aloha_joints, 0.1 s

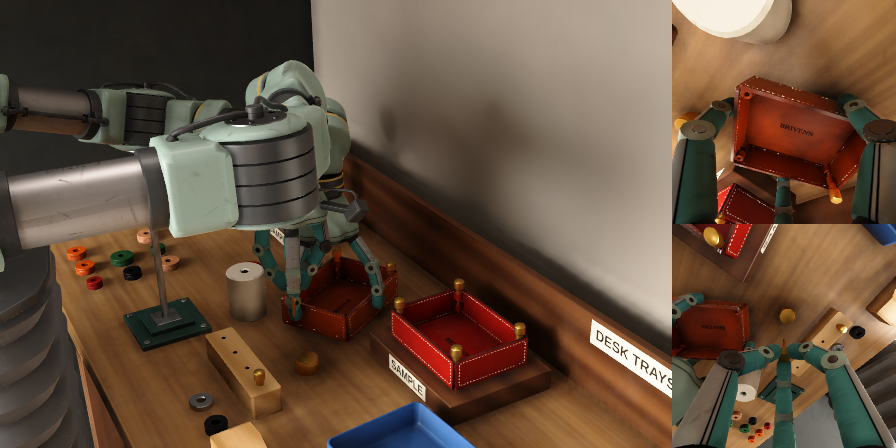R joints 91 3 -97 81 -118 102 30, 490 58 122, -3 -1 -100, -96 -29 3, 8, tips 0 -12 146, 11 6 146, -11 6 146. L joints 65 29 -67 79 -144 111 97, 563 162 32, -2 -11 -99, 4 99 -12, 121, tips 0 73 147, 54 -31 150, -60 -36 149. Torso joints 361. Base. Camera 275 -928 686, 24 87 -43, 96 -29 -4
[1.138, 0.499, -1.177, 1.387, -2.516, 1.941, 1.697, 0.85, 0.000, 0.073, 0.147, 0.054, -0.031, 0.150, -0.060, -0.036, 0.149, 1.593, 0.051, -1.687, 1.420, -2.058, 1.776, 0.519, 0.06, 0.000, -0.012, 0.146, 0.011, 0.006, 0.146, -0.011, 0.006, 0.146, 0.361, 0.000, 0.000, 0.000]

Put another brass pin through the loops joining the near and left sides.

[1.128, 0.502, -1.169, 1.385, -2.508, 1.931, 1.691, 0.75, -0.002, 0.045, 0.150, 0.048, -0.025, 0.151, -0.036, -0.005, 0.149, 1.603, -0.082, -1.724, 1.084, -1.995, 1.779, 0.231, 0.00, 0.000, 0.002, 0.139, -0.006, -0.004, 0.136, 0.005, -0.005, 0.135, 0.361, 0.000, 0.000, 0.000]
